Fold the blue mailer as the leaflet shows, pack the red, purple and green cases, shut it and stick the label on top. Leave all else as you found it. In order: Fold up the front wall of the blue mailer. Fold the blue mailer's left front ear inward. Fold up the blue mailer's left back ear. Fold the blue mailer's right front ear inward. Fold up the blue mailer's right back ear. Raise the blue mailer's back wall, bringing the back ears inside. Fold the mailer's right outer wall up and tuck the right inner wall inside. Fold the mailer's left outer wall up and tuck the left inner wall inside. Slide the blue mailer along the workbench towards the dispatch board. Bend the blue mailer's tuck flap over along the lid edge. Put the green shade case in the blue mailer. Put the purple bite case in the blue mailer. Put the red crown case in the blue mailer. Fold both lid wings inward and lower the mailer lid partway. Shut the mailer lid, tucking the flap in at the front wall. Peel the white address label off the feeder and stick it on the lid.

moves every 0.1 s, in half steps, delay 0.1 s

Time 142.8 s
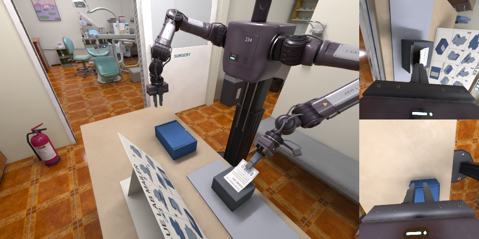C534 R475618456500600500586500551020e495515521 L573627357440571463440429462000e680533383

L497446501
L497446501
L497448503e517506518
L489454513
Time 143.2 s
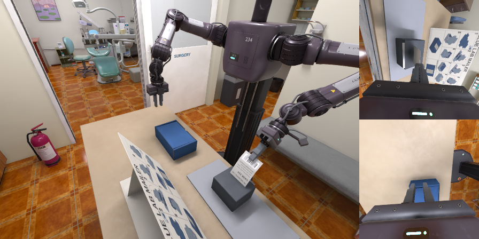C534 R475618456500600500586500551020e495516521 L573615357440571463440430462000e685532389

L479464527
L456480547
L433494565
L419500575
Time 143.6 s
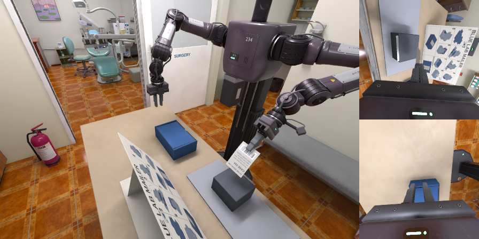C534 R476618456500600500586500551020e495516521 L567609363440571463440429462000e682533386

L418504579
L420504580
L420502580498502499500
L420502581e322520454
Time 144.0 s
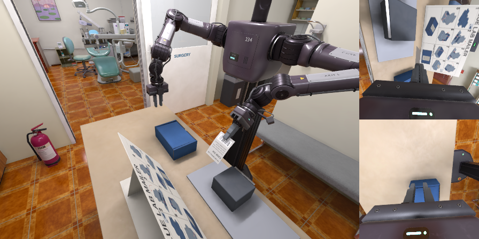C534 R475618456500600500586500551020e495515521 L547610381440571463440429463000e649540365

L419502583e311520475
L420504581e315524502
L420504581e326526526
L419504583e341522544
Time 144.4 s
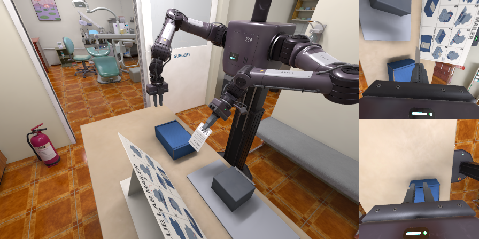C534 R475618456500600500586500551020e495516521 L528611398440571463440429464000e609545364

L421504584e352494558
L423504585500502500500e361456567
L421502582e375434582
L422500580e394430594
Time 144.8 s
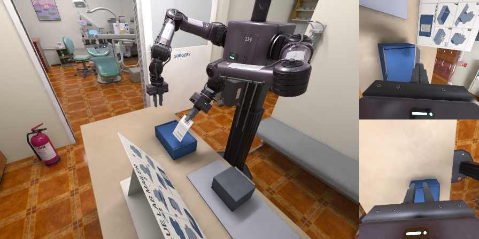C534 R475618456500600500586500551020e495515521 L509612415439571463439429464000e578537380

L428502576e417458589
L458502547
L491498516
hold
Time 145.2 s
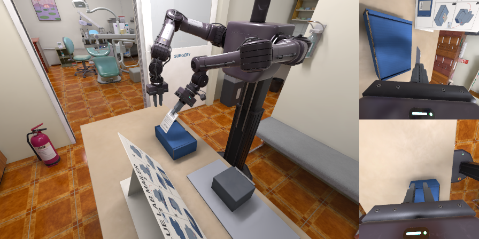C534 R475618457500600499586500551020e495516521 L496613428440571463439429464000e567532392

hold
hold
hold
hold
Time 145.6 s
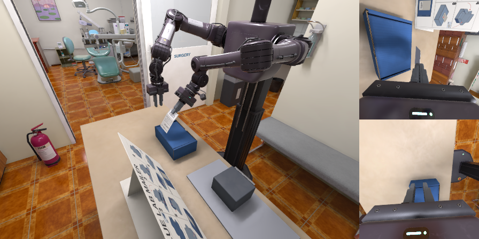C534 R475618456500600500586500551020e496516521 L496613427439571463439429464000e567532392

hold
hold
L507498498
hold
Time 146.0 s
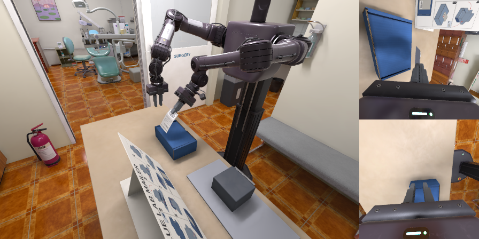C534 R475618456500600499586500551020e495516521 L496613428439571463439429464000e567532392

hold
L504498501
hold
L504506501
L506520500
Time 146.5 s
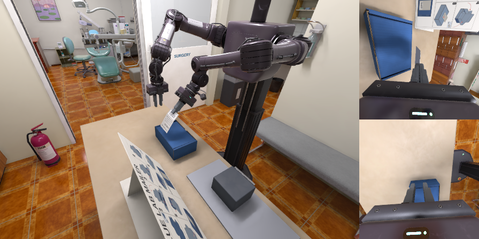C534 R475618456500600499586500551020e495516521 L497612428439571463439429464000e567532392

L506530500
L506532502
L511530504
L518526508
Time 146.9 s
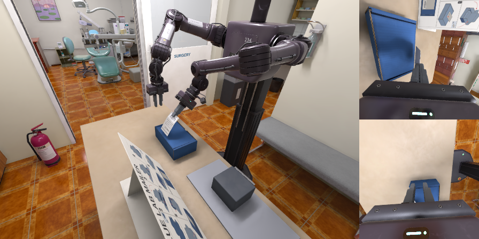C534 R475618456500600499586500551020e495516521 L497619428440571463439429464000e566536392

L523524514
L523524514
L522524511e496512507
L520526510e497514510
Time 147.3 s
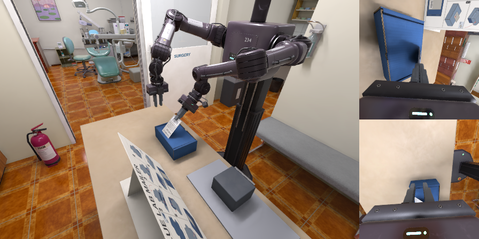C534 R475618456500600499586500551020e495515521 L502625430439571463439429464000e565540394

R509506484 L520528510e496516507
R523524455 L518530508e498516508
R534536431 L515530505
R539538422499500502500 L514532502
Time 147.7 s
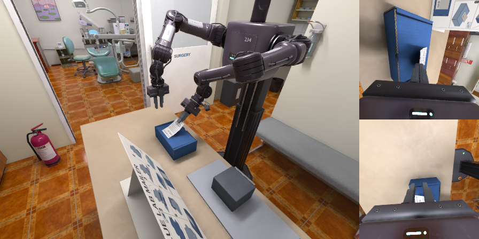C534 R478622450500600499586500551020e496519513 L505632433439571463439429464000e565544396

R537538422 L510526503
R536538425499500502500
R537538430
R533536435 L504498501
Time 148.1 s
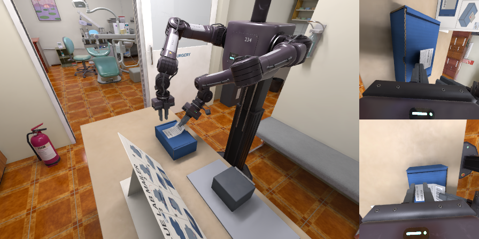C534 R486631432499600500586501551020e501528497 L506637433439571463439429464000e564546396

R526536450497498501500 L504498501
R514534475
R506532495499500502500e513518479
R501530503e509520484
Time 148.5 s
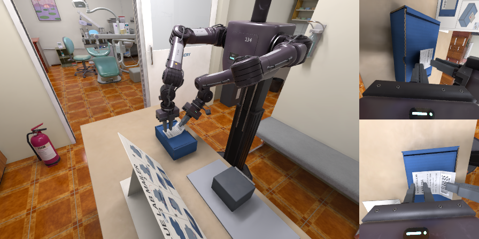C534 R490638423499600499585502552020e505533490 L506637433439571464439429464000e565546396

R501524503e506522489
R501512503
hold
hold
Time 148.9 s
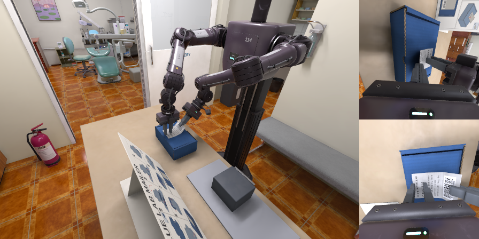C534 R490642423498600498585503552020e506535488 L506636433439570463440429464000e565546396

L501498503501500498512
hold
hold
hold
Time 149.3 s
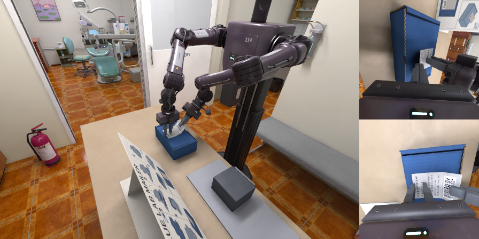C534 R490642423498600499585503552020e506535488 L506636433439571464439429464000e565546396

hold
hold
hold
hold
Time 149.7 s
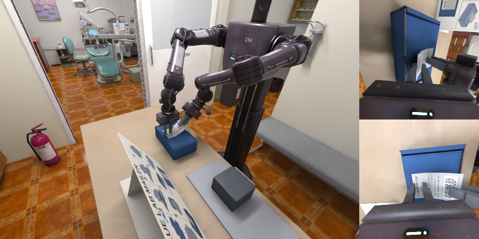C534 R490642423498600499585503552020e506535488 L506636433440571464439430464012e565546396

L509500505
L526500517
L540500521e499516510
L544498520e496514511
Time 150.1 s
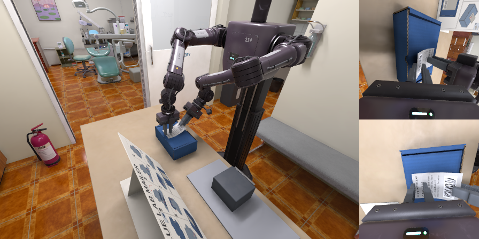C534 R490642423498600498585503552020e506535488 L510637435440571464439430464012e564549397

L543492503e499498502
L545484470501498496500e508466475
L548474442504498495540e528446446
L548468429504500493540e551444424
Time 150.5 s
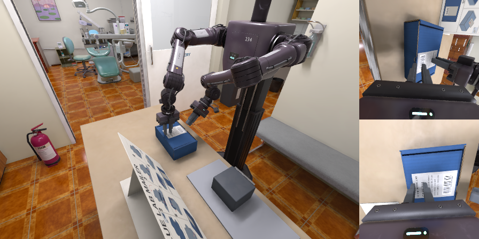C534 R490642423498600498585503552020e506535488 L520634433441572464438431463012e567543392

L548468423504500493540e568442417
L548466421504500493540
L550466423502500492532
L547468425502500492500
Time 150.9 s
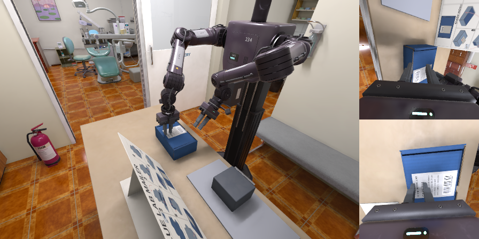C534 R490642423498600499585503552020e506535488 L529628417444576466435435461042e580534378

L538474441504500495500
L519486473503500497500
hold
hold
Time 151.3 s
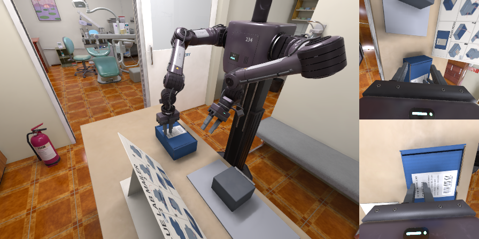C534 R490642423497600499585503552020e506535488 L538622405447579469432439459060e599526368

hold
hold
hold
hold
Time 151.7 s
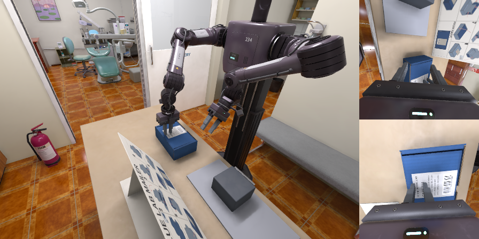C534 R490642423497600499585503552020e506535488 L537622405447579468432439459060e599527368

hold
hold
R507502504
R514484509
R527474519
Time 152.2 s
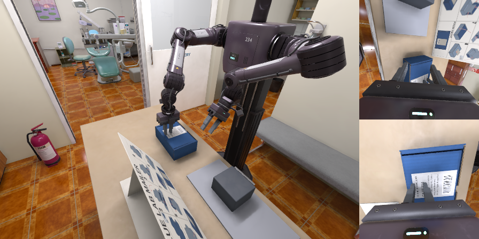C534 R491641424498600499585502552020e506534489 L537623405447579468432439459060e599527368

R543478530
R552494535
R542508528
R528520517
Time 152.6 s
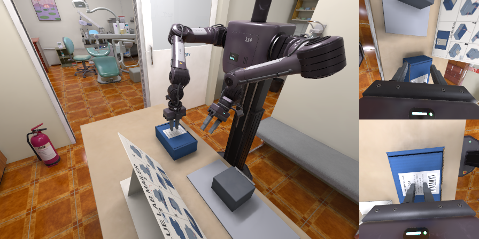C534 R501639430498600499586503552020e502531495 L537622405447579468433438459060e599526368

R516528509
R508526507
hold
hold
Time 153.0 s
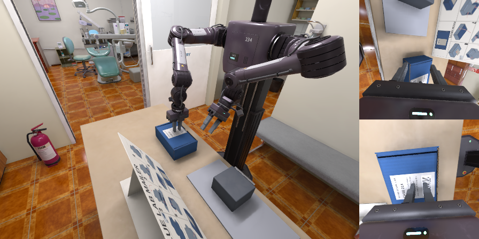C534 R502642430497600498585503552020e502533495 L537622405447579468432438459060e599526368

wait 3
L499498502
L497498501
hold
hold
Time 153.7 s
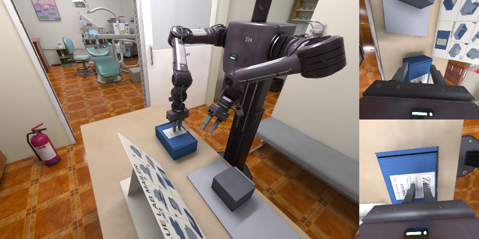C534 R502642430497600498585503552020e502533495 L537622405447579468432439459060e599527368

hold
R505482506
R503452509e497468510
R495436517498504499500e493454523
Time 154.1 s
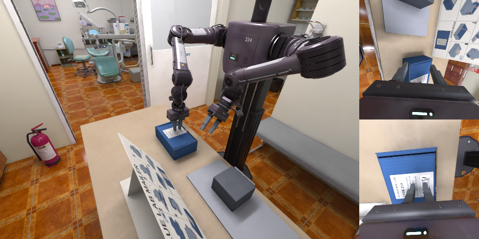C534 R503638431498600499585502552020e501530496 L536623405447579468432439459060e599527368

R487440534497508501540e485462539 Le493494502
R476448555497514501500
R465458571497518503500 L500498506
R461464578497518503500
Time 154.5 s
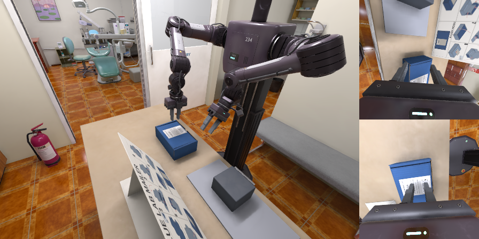C534 R498627439496600497589504545033e498523505 L537622405447579468432439459060e598526368

R460464580497520503500
R461464578497520503500e493474582
R464466573497518503500
R480478544499510502500
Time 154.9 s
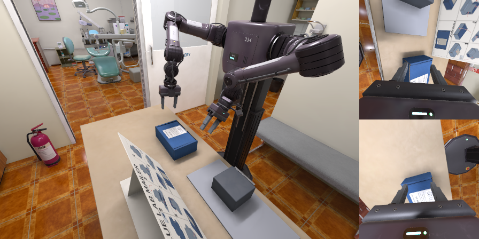C534 R488619458493600495595508529060e494517529 L537622405447579468432439459060e598526368

R495494515
hold
R503500499
hold
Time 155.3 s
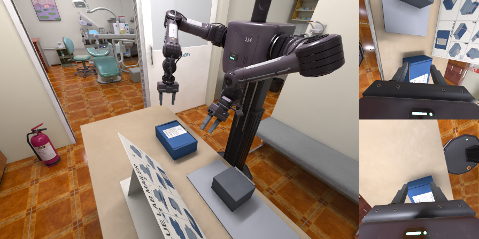C534 R487618460493600495596508528060e494517531 L537622405447579468432439459060e598526368

hold
hold
hold
hold
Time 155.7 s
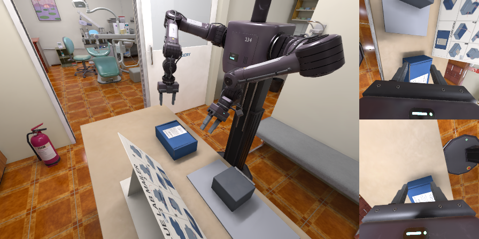C534 R487618460493600495596508528060e494517531 L537622405447579468432439459060e598526368

hold
hold
hold
hold
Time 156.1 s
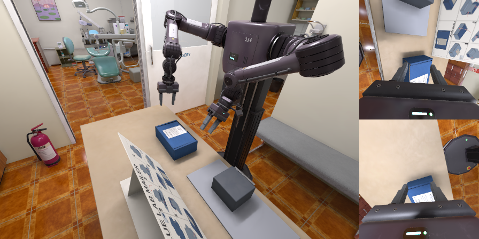C534 R487618460493600495596508528060e494517531 L537622405447579468432439459060e598526368

hold
hold
hold
hold
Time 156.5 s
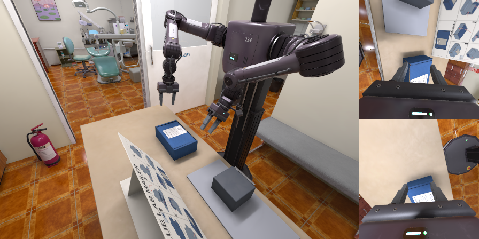C534 R487618460493600495596508528060e494517531 L537622405447579468432439459060e598526368

done
